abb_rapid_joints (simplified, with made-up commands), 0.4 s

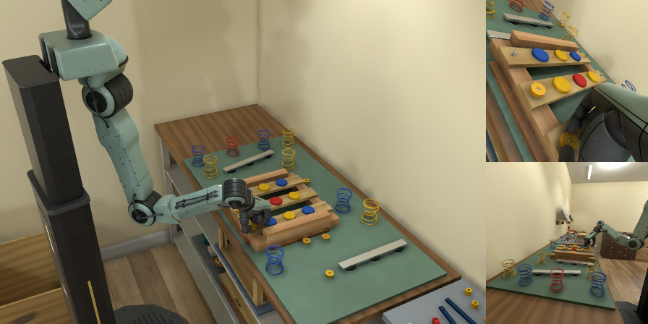R joints 53 5 114 36 -103 -58, 426 -254 61, -1 0 -100, 95 32 -1, 9, tips 20 36 128, 24 76 130, 8 53 85, -13 49 75. Torso joints 663. Camera -313 -1288 1112, 48 71 -52, 83 -56 -1
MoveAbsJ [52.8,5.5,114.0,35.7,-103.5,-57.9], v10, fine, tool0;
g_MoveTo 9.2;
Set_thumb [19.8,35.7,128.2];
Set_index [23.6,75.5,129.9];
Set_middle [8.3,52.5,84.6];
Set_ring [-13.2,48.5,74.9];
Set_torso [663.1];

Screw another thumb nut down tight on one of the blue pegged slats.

MoveAbsJ [51.1,0.7,119.6,28.6,-94.9,-43.2], v80, fine, tool0;
g_MoveTo 0.0;
Set_thumb [24.7,52.9,121.3];
Set_index [26.9,58.6,122.0];
Set_middle [8.3,52.5,79.2];
Set_ring [-13.2,49.1,70.9];
